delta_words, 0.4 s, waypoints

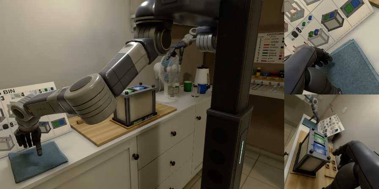R 206 94 1133, -28 95 -14, -85 -31 -43, 63, tips 15 -7 125, 15 100 125, 6 44 74, -10 40 66, -21 39 60. L -441 390 613, 1 100 0, 70 0 -71, 84, tips 15 3 125, 21 -96 125, 4 -96 125, -12 -96 122, -27 -95 107. Base. Camera 449, -1 27 96, 100 2 0

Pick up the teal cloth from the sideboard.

R right 0 close 1t500500500i500500500m500500500r500500500l500500499 L down 29 tipaway 0 close 3t500499500i500503500m500502500r500501500l500499499 B500500500
